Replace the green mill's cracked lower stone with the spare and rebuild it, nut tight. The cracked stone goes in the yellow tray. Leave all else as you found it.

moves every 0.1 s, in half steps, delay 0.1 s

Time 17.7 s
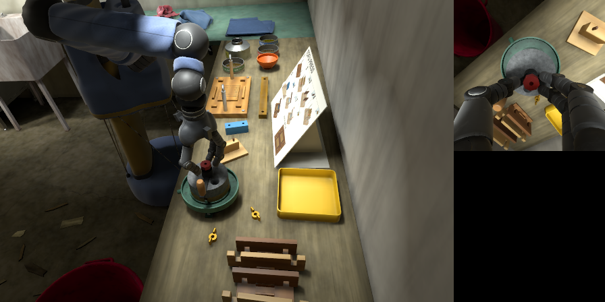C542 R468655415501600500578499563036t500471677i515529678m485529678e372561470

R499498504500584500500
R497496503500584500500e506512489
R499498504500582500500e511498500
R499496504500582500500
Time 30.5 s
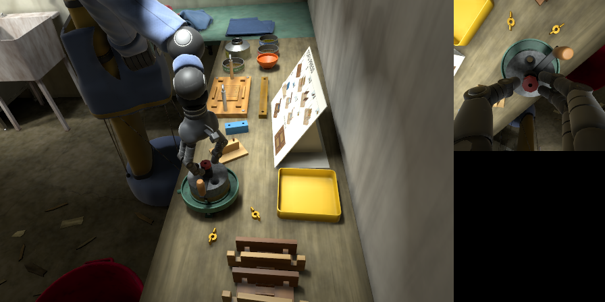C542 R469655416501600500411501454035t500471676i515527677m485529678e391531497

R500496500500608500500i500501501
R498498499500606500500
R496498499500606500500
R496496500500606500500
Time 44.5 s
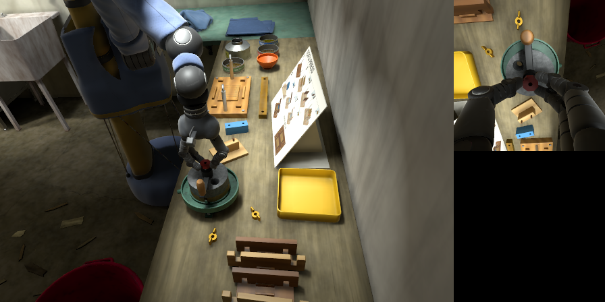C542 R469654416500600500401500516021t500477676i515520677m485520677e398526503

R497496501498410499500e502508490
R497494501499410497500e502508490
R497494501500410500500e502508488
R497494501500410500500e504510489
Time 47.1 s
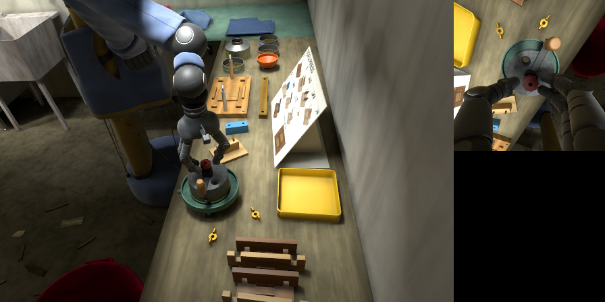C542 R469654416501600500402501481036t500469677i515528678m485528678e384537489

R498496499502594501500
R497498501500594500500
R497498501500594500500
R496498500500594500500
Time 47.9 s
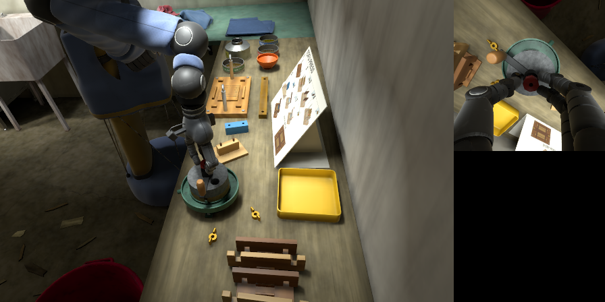C542 R469654415501600500457501590028t500474677i515524678m485525678e375550477

R499498504500504500500t500505500i500495500m500499500
Rt500501500i500499500m500499500
R497498501500492500500t500504498i500498499m500496499
R499498502500460500500t500507497i500495498m500493498
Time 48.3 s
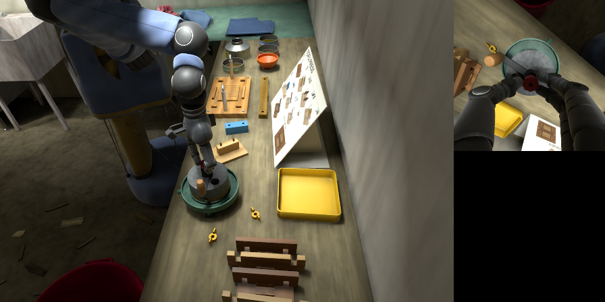C542 R469654415501600500458500591025t500476677i515522678m485524678e375550477

R499496502499426502500t500506498i500496498m500495498
R499496504499412502500t500507498i500495498m500494498
R500496504500408500500t500508498i500495499m500493498
R499496504501408498500t500509497i500495499
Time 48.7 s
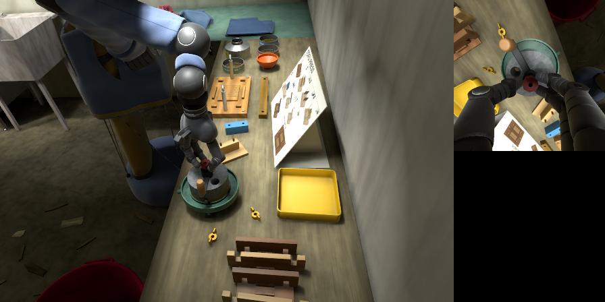C542 R469654415499600500417500556023t500477676i515521677m485522678e379545481

R497496503499408497500i500494499m500493498
R497496503498408499500
R497496503500408500500
R497494503500404500500t500510497
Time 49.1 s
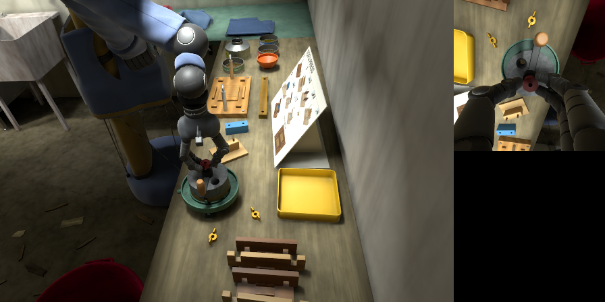C542 R469654416500600500401500489022t500477676i515521678m485522678e384538488

R495494502498398499500
R495494502501396498500
R495492502501398498500
R495494502498402499500
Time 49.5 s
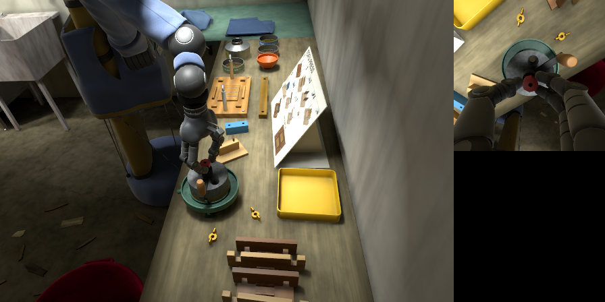C542 R469654416500600500437500422022t500477676i515520678m485522678e391531497

R495492502498408499500e532488518
R496494500500434500500e516500502
R496496500500466500500
R497498501500486500500
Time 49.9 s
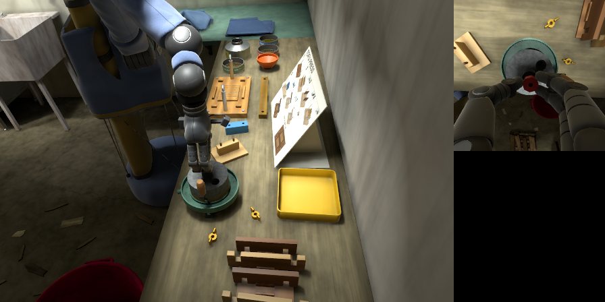C542 R469653416500600500492500400022t500477676i515521678m485522678e396526503

hold
hold
hold
R499478502e489512483
R504462506e483512483
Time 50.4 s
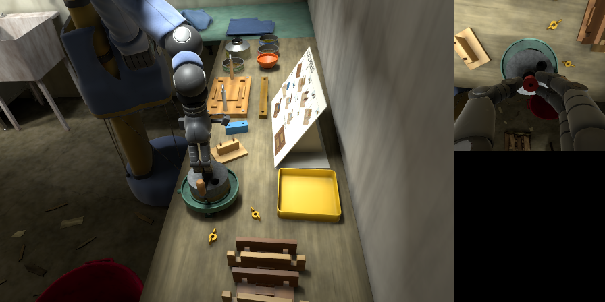C542 R469653416500600500494500400022t500477676i515521678m485522678e395526503

R525464524501502498500e499506491
R550480544500504500500e519506494
R567508555500504500500e531514486
R573534557500506500500e534522477
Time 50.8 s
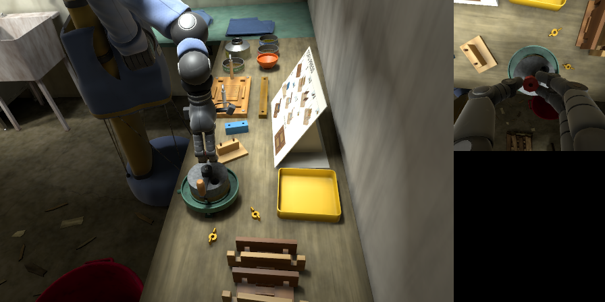C542 R477648423500600500492500400022t500477676i515521678m485522678e396527502

R573544557500506500500e536524471
R570546558500504500500
R566548557501504498500
R561556553501506498500
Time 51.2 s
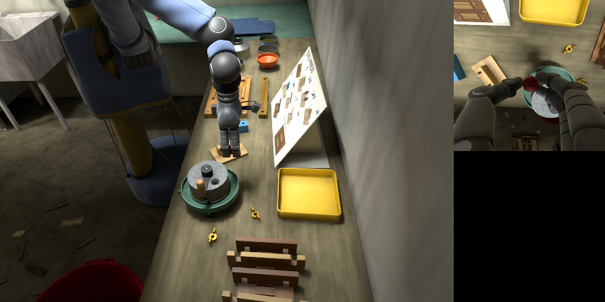C542 R493658435499600499488499401022t500477676i515521678m485522678e404531498

R552570545
R537582533501502498500
R519590518
R505588508
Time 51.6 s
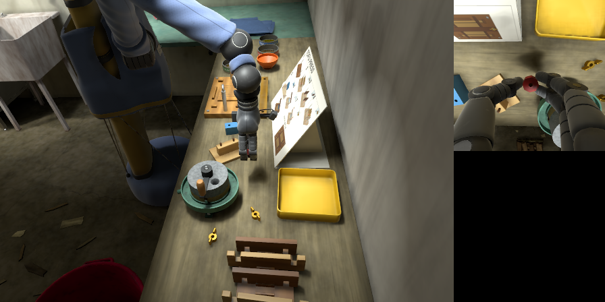C542 R503673443499600500485500401022t500477676i515521678m485522678e410537493

R500572504
R499550504
R497528503
R497514501
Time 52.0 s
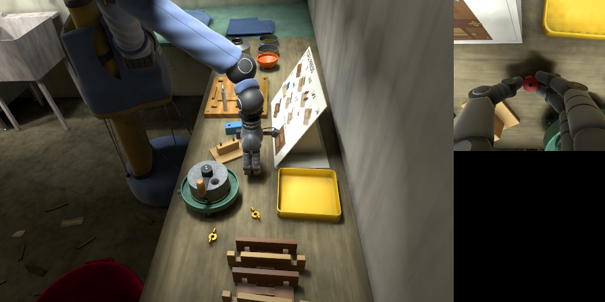C542 R505691444500600500485500401022t500477676i515521678m485522678e415545485

R497504501
R497502501
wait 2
Rt500504499i500497499m500496499
R497500501t500501500i500500501m500500501
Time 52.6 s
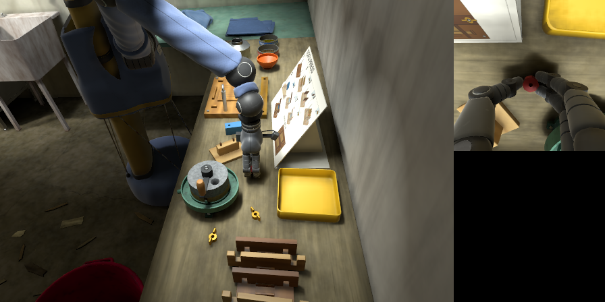C542 R504691444500600500485500401022t500477676i515521678m485522678e415546485

Rt500498500i500502500m500502500
Rt500497500i500503500m500503500
Rt500496500i500504500m500505500
Rt500491500i500510500m500509500
Rt500490500i500511500m500510500
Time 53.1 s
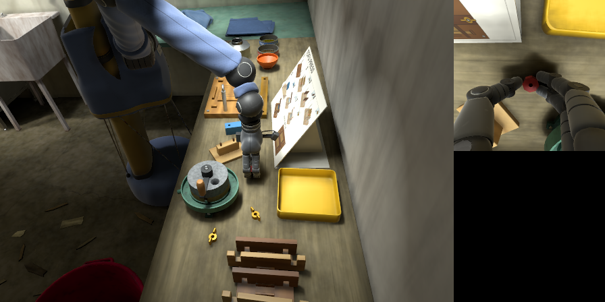C542 R504692444500600500485500401027t500475676i515523678m485525678e415546485

Rt500490500i500512500m500510500
R499496502t500491501i500510501m500509501
R499482502t500484500i500517500m500516500e498506495
R497462501500502500500t500481500i500525499m500525499
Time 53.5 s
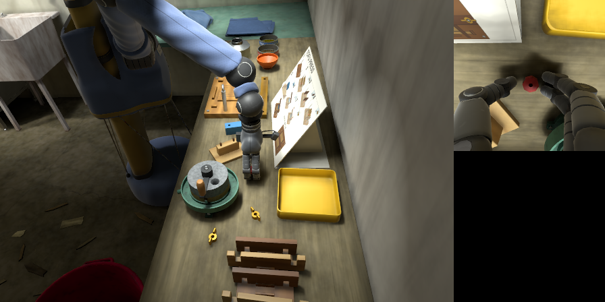C542 R505691444500600500485500401055t500460677i515538678m485538678e414545485

R495438502500514500500t500479500i500523500m500523500
R497424503500524500500t500478500i500522500m500522500
R499414502500530500500t500476500i500521500m500521500
R497412501500534500500t500480500i500520500m500520500
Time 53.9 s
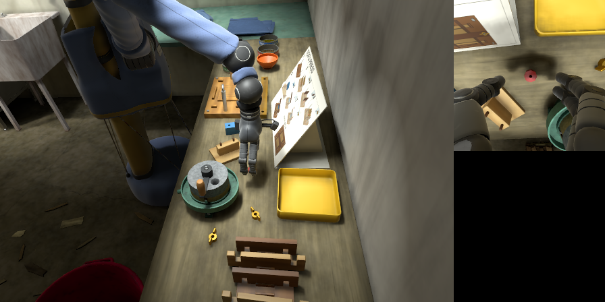C542 R504675444501600500470500405111t500433677i515566678m485566678e409540489

R498412499500534500500t500486500e478498496
R494416498500534500500t500492500e471518474
R485428490502534501500e474522473
R472438483501536503500t500499500e478514483
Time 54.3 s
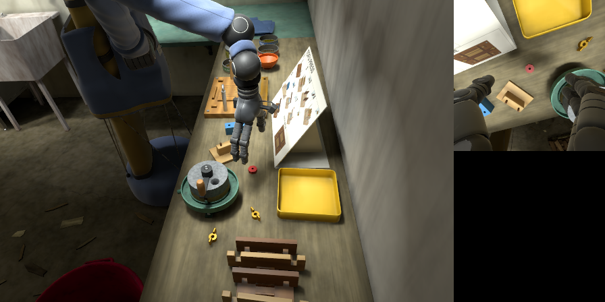C542 R503658443501600500446501416139t500418677i515580678m485579678e401540487

R461448473499536502500e474520478
R451460465499534502500e467522475
R440474456502534501500
R433482451502534501500
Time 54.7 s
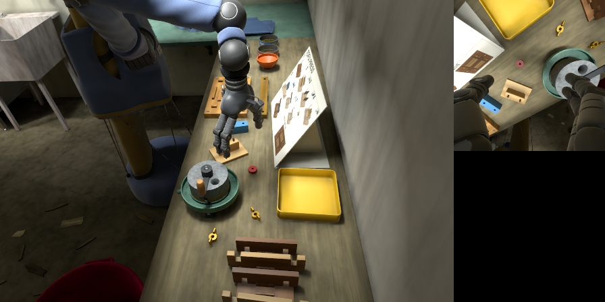C542 R495649436501600500427501431139t500418677i515580678m485580678e394542484

R430482448499534502500
R430482448499534502500
R432488449499534502500e477504498
R433502450499534502500e481506495
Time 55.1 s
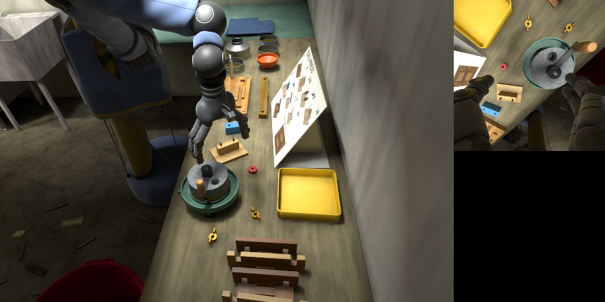C542 R478647423501600501410501456139t500418677i515580678m485580678e382543483

R445532458497528501500
R458564469497520501500
R476582485499512502500
R491578497
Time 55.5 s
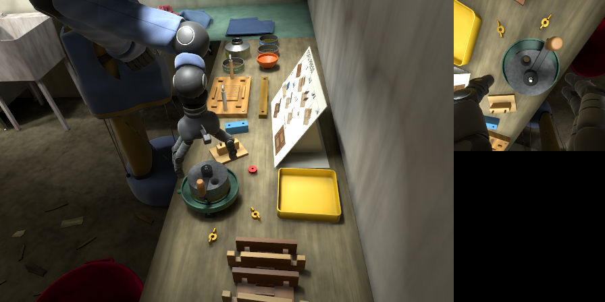C542 R469657415501600500404501471139t500418677i515580678m485580678e377547479

R499556504
R500532504t500505500i500496500m500496500
R499512502t500513500i500488500m500488500
R497504503i500488500m500488500
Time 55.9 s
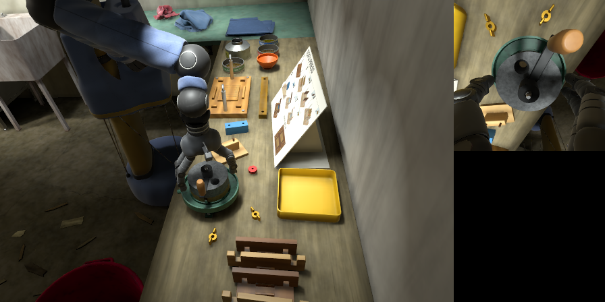C542 R469668415500600500404500472129t500424677i515575678m485575678e376554474

Rt500508500i500488500m500488500
R497498501t500495500i500501500m500500501
Rt500508502i500492501m500491501
R499498502t500525502i500481501m500480501
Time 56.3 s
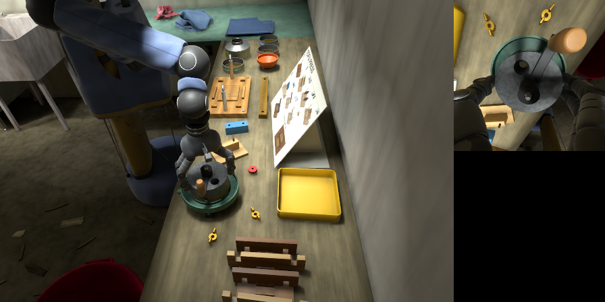C542 R468669415500600500404500472120t500426677i515568678m485568679e376554474

Rt500540499i500468499m500468499
Rm500469499
Rt500540497i500468498m500466498
hold
R497494501
R499478502
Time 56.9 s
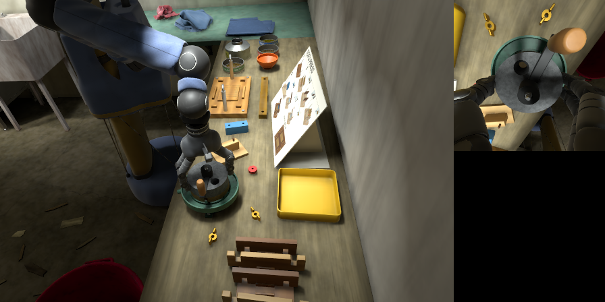C542 R469669415500600500404500472114t500429677i515565678m485566678e376554474

R499458502
R499436504
R497414503
R497412503
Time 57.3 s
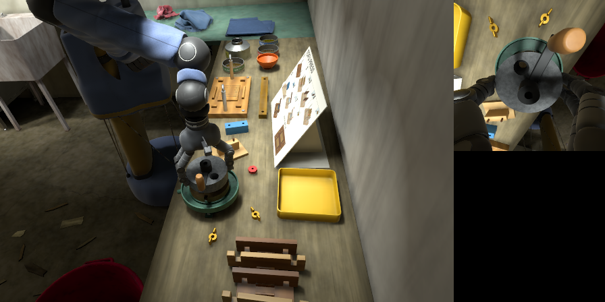C542 R469658415500600500404500472114t500429677i515565678m485566678e377549478

R496418499e517482517
R492420480500502500500e525484514
R484422458500506500500e537480516
R476456433500510500500e541498498
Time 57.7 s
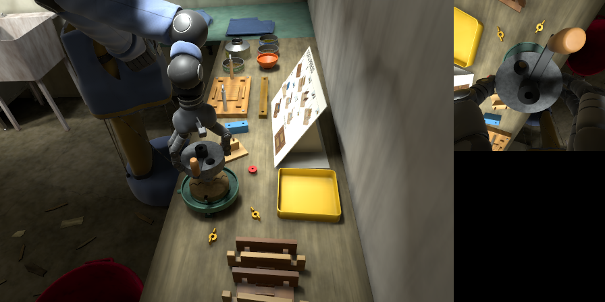C542 R468644412500600500404500473114t500429677i515565678m485566678e378545482

R469500416500512500500e543524476
R465528406500512500500e541540464
R465532406498512499500e540546462
R465532410497514501500e543550460
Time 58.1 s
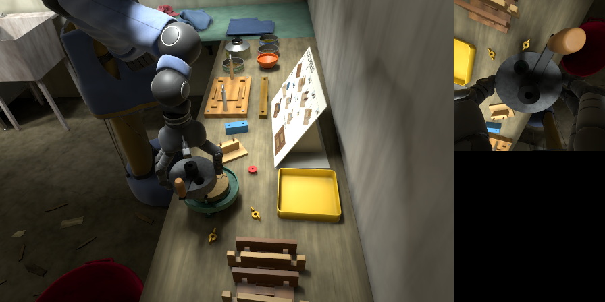C542 R461648390501600501402501483114t500429677i515565678m485566678e387549478

R466532415497514501500e550552459
R466534413497512501500e552560458
R466540413497512501500e555568456
R471554423497512501500e548574456
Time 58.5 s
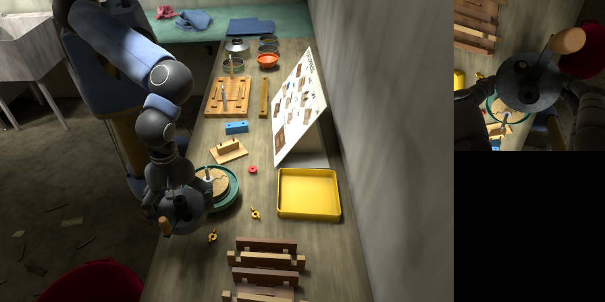C542 R455656373500600501400501491114t500429677i515565678m485566678e393557471

R476568440498508499500e533576457
R484580464498506499500e514572458
R491586484e499566463
R497576497
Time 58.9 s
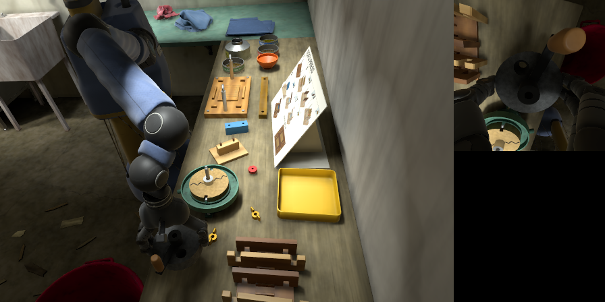C542 R451674361501600501400501498114t500429677i515565678m485566678e398571463

R499558504497500501500
R499532504
R499516504
R499508504
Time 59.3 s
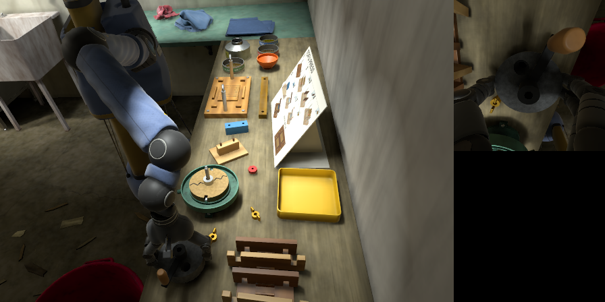C542 R451688360500600500400500498114t500429677i515565678m485566678e395579459

R499504504
R499498504
hold
hold
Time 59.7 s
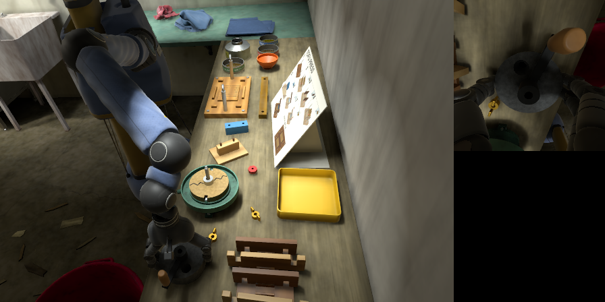C542 R451689360500600500400500498114t500429677i515565678m485566678e394579458

R497502501t500520501i500484500m500483500
R497500501t500500501i500500501m500500501
Rt500499500i500502500m500502500
Rt500498500i500503500m500503500
Rt500498500i500503500m500503500
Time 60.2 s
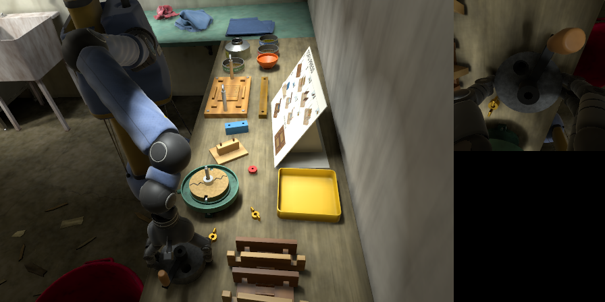C542 R451689360500600500400500498119t500426676i515567678m485568678e395580458

R499498504t500494500i500508500m500508500
Rt500494500i500508500m500508500
Rt500497500m500505500
hold
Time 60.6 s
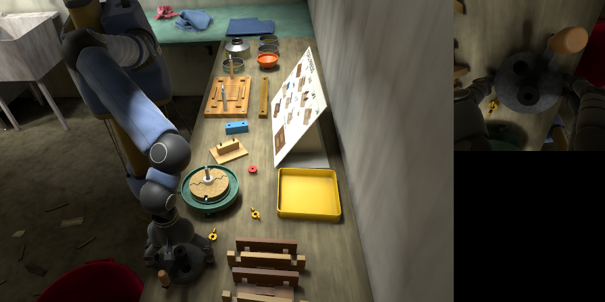C542 R451690360500600500400500498133t500420676i515575678m485576678e394580458

Rt500502501
R499486502t500501500i500501500
R499470502t500501500
R497444503500506500500
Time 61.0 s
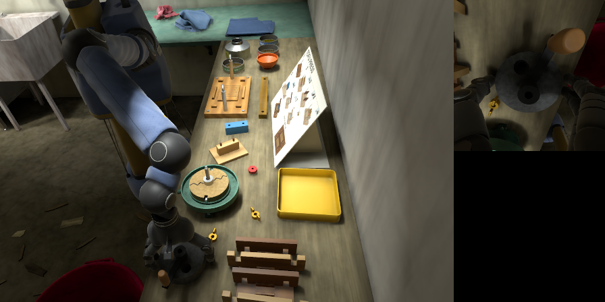C542 R451687360500600500400500498132t500422677i515576678m485576678e395578459

R497418503500514500500
R502404511500522500500t500499500i500501500m500502500
R507402526500530500500
R514416548500534500500e506458524
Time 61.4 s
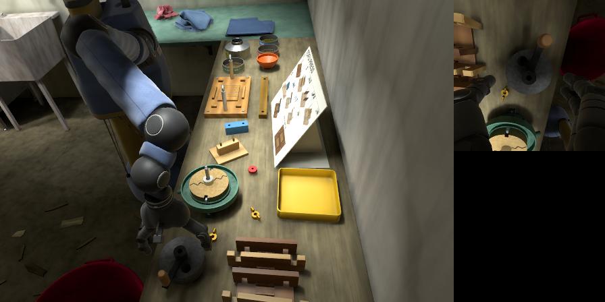C542 R451671362500600500401500511133t500421677i515577678m485577678e397572462

R522436572500536500500e487450529
R528458591501534498500e471456526
R529476599503530499500e464470521
R531484601503528499500e471470521
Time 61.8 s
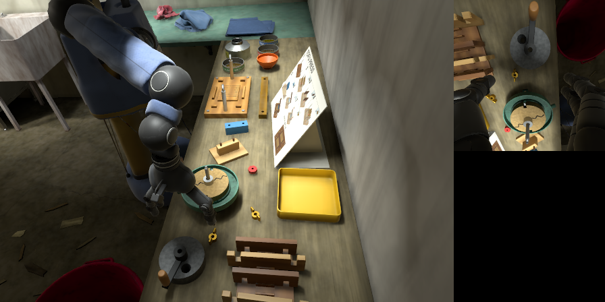C542 R457658381500600499408501539135t500421677i515577678m485578678e387557471

R532486602503530499500e472476517
R532486604503530499500e469492508
R532490604503528499500
R530512597503526499500
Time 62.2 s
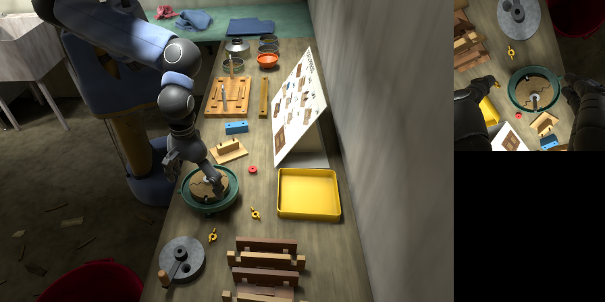C542 R464656401500600499418501557135t500421677i515577678m485578678e380552475

R525542582502524501500
R517566558502516501500
R510574529503506499500
R503564510503502499500
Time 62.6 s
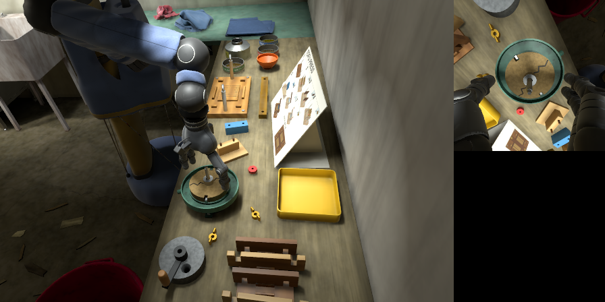C542 R469669416500600499427501569135t500421677i515577678m485578678e373559471

R499544502
R499524504t500509500i500493500m500493500
R497508503t500513500i500489500m500489500
Ri500489500m500489500
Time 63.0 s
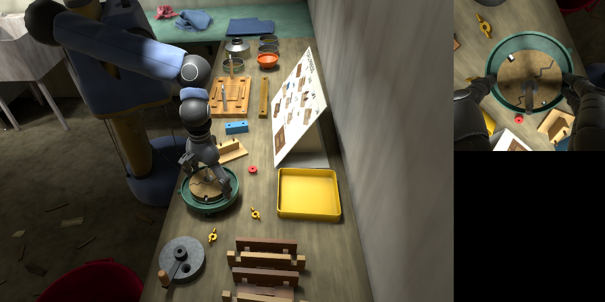C542 R469676416500600500428500569127t500425677i515574678m485575678e373562469

Rt500500501i500489500m500489500
Rt500501501i500496500m500497500
Rt500517502i500486501m500487501
Rt500535501i500477501m500479501
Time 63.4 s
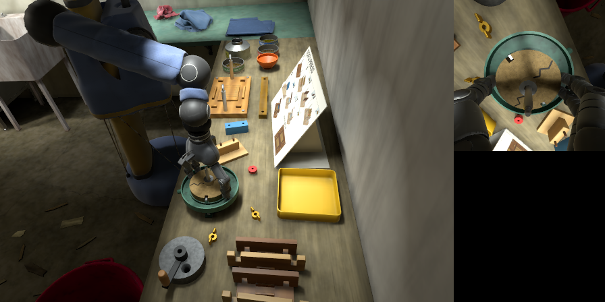C542 R469676416500600500428501569118t500426677i515567678m485567678e373563468

Rt500539499i500473500m500474500
Rt500541497i500468499m500470499
R499488502i500467499m500469499
R499472502
R497452501
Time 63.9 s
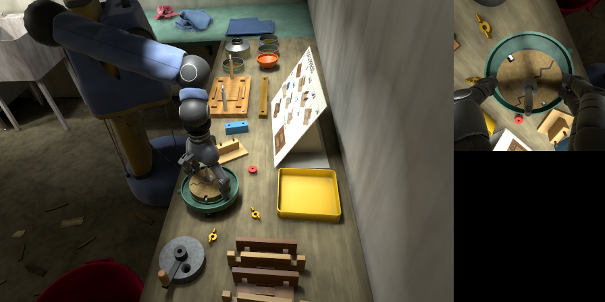C542 R469676416500600500428501569114t500430677i515567678m485567678e373563469

R497436503
R499424504
R497426501e524458528
R497428501e529450536
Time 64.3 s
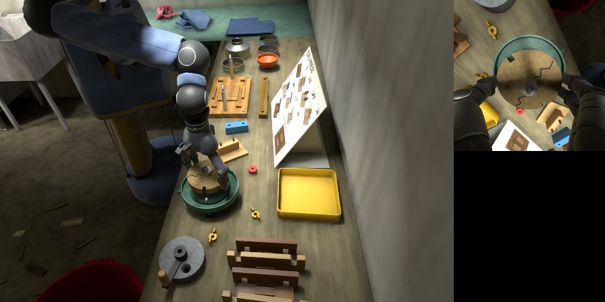C542 R469664416500600500428500569114t500430677i515567678m485566678e373557473

R499428502e527458531
R510426502e535470521
R532424499e553474518
R558446498500502500500e576488507
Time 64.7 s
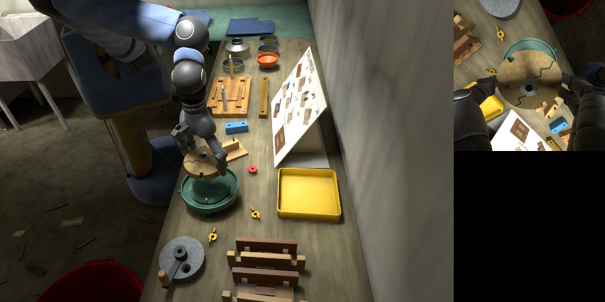C542 R471647416500600500428500569114t500430677i515567678m485566678e381545482

R582484497500504500500e591510491
R594516494e598528479
R595528493500502500500e596534478
R591530496499504497500e593536479
